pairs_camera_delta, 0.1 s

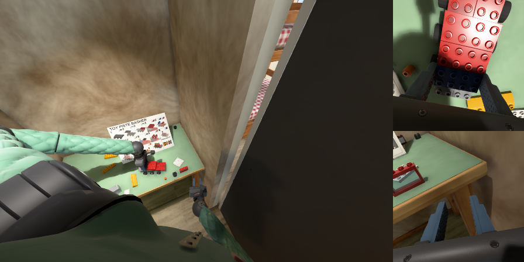R 3 356 944, -8 -44 90, 100 -1 8, 35. L -374 253 959, 0 71 71, 5 71 -70, 63. Base. Head 25 45. Camera 913, 0 -70 -71

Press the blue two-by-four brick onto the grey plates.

R: position x=+0 y=+0 z=+1 rotation rx=-0.1 ry=+0.0 rz=+0.0 | L: position x=-1 y=+9 z=+9 rotation rx=+0.0 ry=-0.1 rz=+0.0 grip=-10 | base forward=+0 left=+0 turn_left=+0.0 | head pan=-0.1 tilt=+0.0
